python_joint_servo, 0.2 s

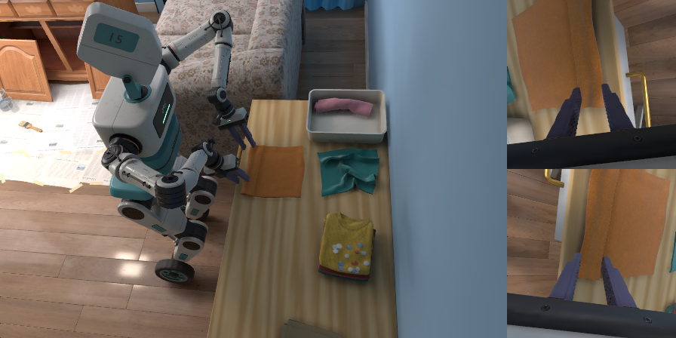R joints 111 35 -125 132 -123 54 17, 410 -86 57, 40 21 -89, 91 1 41, 36. L joints 110 36 -125 133 -123 54 16, 410 91 57, 40 -21 -89, -91 0 -41, 36. Torso joints 304. Base. Camera 768 -1082 1493, -18 58 -79, 98 14 -11
right.servo_j([1.932, 0.604, -2.188, 2.312, -2.152, 0.942, 0.295])
right.gripper.move(0.036)
left.servo_j([1.922, 0.629, -2.182, 2.317, -2.153, 0.950, 0.281])
left.gripper.move(0.036)
torso.move(0.304)
base.move(0.000, 0.000, 0.000)

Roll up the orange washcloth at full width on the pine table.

right.servo_j([1.936, 0.601, -2.189, 2.291, -2.108, 0.927, 0.261])
left.servo_j([1.929, 0.630, -2.183, 2.292, -2.095, 0.928, 0.236])
